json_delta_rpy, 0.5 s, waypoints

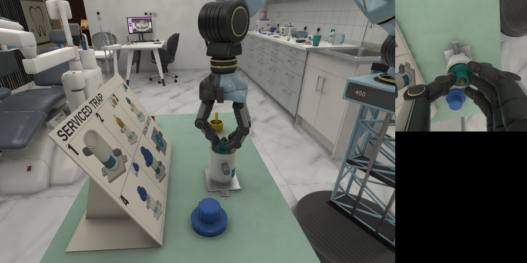R 747 -36 952, -3 2 -100, -80 61 3, 22, tips 0 -21 175, 30 19 177, 0 24 178, -30 18 177. Camera 1037 428 1245, -38 -81 -45, -90 43 -1

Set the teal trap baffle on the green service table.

{"arm": {"position": {"x": -0.1, "y": 0.3, "z": 44.8}, "grip": 0.04, "thumb": {"thumb_x": 0.0, "thumb_y": 6.0, "thumb_z": -1.0}, "index": {"index_x": 0.0, "index_y": -1.3, "index_z": 0.0}, "middle": {"middle_x": 0.0, "middle_y": -8.0, "middle_z": -2.0}, "ring": {"ring_x": 0.0, "ring_y": -0.5, "ring_z": 0.0}}}
